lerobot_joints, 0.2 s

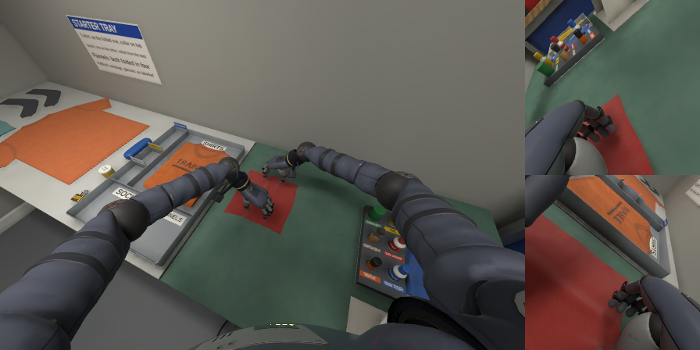R joints 59 27 -79 55 98 -40 -46, 643 -135 31, 1 3 -100, 53 85 3, 56, tips 15 11 124, 21 82 126, 4 83 125, -13 84 121, -28 86 109. L joints 58 10 -82 59 100 -68 -84, 487 -37 31, 0 0 -100, 53 85 0, 57, tips 15 -11 124, 21 -82 126, 4 -84 125, -13 -83 122, -28 -85 109. Torso joints 800. Base. Head -8 50. Camera 127 -11 687, 64 -9 -77, -14 -99 0
{"right_j1.pos": 58.9, "right_j2.pos": 27.1, "right_j3.pos": -78.5, "right_j4.pos": 54.7, "right_j5.pos": 97.6, "right_j6.pos": -40.4, "right_j7.pos": -46.5, "right_grip.pos": 59, "right_thumb_x.pos": 15.2, "right_thumb_y.pos": 11.4, "right_thumb_z.pos": 124.4, "right_index_x.pos": 20.8, "right_index_y.pos": 82.4, "right_index_z.pos": 125.6, "right_middle_x.pos": 4.2, "right_middle_y.pos": 83.1, "right_middle_z.pos": 125.5, "right_ring_x.pos": -12.8, "right_ring_y.pos": 84.0, "right_ring_z.pos": 121.5, "right_little_x.pos": -27.8, "right_little_y.pos": 85.6, "right_little_z.pos": 108.9, "left_j1.pos": 58.3, "left_j2.pos": 9.9, "left_j3.pos": -81.8, "left_j4.pos": 59.1, "left_j5.pos": 99.5, "left_j6.pos": -68.0, "left_j7.pos": -83.9, "left_grip.pos": 60, "left_thumb_x.pos": 15.0, "left_thumb_y.pos": -10.8, "left_thumb_z.pos": 124.3, "left_index_x.pos": 20.6, "left_index_y.pos": -82.4, "left_index_z.pos": 125.6, "left_middle_x.pos": 4.3, "left_middle_y.pos": -83.5, "left_middle_z.pos": 125.3, "left_ring_x.pos": -12.6, "left_ring_y.pos": -83.3, "left_ring_z.pos": 121.7, "left_little_x.pos": -27.7, "left_little_y.pos": -85.3, "left_little_z.pos": 109.4, "t1.pos": 800.1, "forward.pos": 0.0, "left.pos": 0.0, "turn_left.pos": 0.0, "pan.pos": -7.9, "tilt.pos": 50.0}

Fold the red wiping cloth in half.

{"right_j1.pos": 59.3, "right_j2.pos": 25.5, "right_j3.pos": -78.8, "right_j4.pos": 52.9, "right_j5.pos": 97.2, "right_j6.pos": -41.0, "right_j7.pos": -46.7, "right_grip.pos": 59, "right_thumb_x.pos": 15.4, "right_thumb_y.pos": 11.0, "right_thumb_z.pos": 124.4, "right_index_x.pos": 20.7, "right_index_y.pos": 82.6, "right_index_z.pos": 125.6, "right_middle_x.pos": 4.2, "right_middle_y.pos": 83.3, "right_middle_z.pos": 125.5, "right_ring_x.pos": -12.8, "right_ring_y.pos": 83.8, "right_ring_z.pos": 121.4, "right_little_x.pos": -27.8, "right_little_y.pos": 85.6, "right_little_z.pos": 108.9, "left_j1.pos": 57.8, "left_j2.pos": 10.0, "left_j3.pos": -80.9, "left_j4.pos": 57.5, "left_j5.pos": 100.5, "left_j6.pos": -68.4, "left_j7.pos": -85.7, "left_grip.pos": 60, "left_thumb_x.pos": 15.2, "left_thumb_y.pos": -10.4, "left_thumb_z.pos": 124.3, "left_index_x.pos": 20.7, "left_index_y.pos": -82.4, "left_index_z.pos": 125.6, "left_middle_x.pos": 4.3, "left_middle_y.pos": -83.1, "left_middle_z.pos": 125.3, "left_ring_x.pos": -12.6, "left_ring_y.pos": -83.1, "left_ring_z.pos": 121.7, "left_little_x.pos": -27.7, "left_little_y.pos": -85.0, "left_little_z.pos": 109.0, "t1.pos": 800.1, "forward.pos": 0.0, "left.pos": 0.0, "turn_left.pos": 0.0, "pan.pos": -7.7, "tilt.pos": 50.0}
